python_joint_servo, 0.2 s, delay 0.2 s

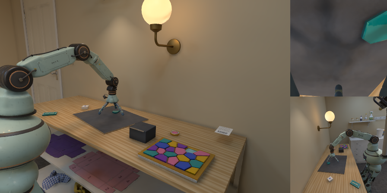R joints -1 61 68 0 46 30, 631 18 34, 2 1 -100, 88 -48 1, 142, tips 0 -104 133, 91 52 134, -91 53 134. Torso joints 321. Base. Camera -329 -978 493, 79 57 -23, 59 -81 2
arm.servo_j([-0.026, 1.061, 1.194, 0.005, 0.799, 0.522])
arm.gripper.move(0.142)
arm.move_thumb(0.000, -0.104, 0.133)
arm.move_index(0.091, 0.052, 0.134)
arm.move_middle(-0.091, 0.053, 0.134)
torso.move(0.321)
base.move(0.000, 0.000, 0.000)

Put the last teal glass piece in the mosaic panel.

arm.servo_j([-0.041, 1.088, 1.090, 0.004, 0.876, 0.489])
arm.gripper.move(0.120)
arm.move_thumb(0.000, -0.070, 0.146)
arm.move_index(0.056, 0.032, 0.146)
arm.move_middle(-0.056, 0.032, 0.146)
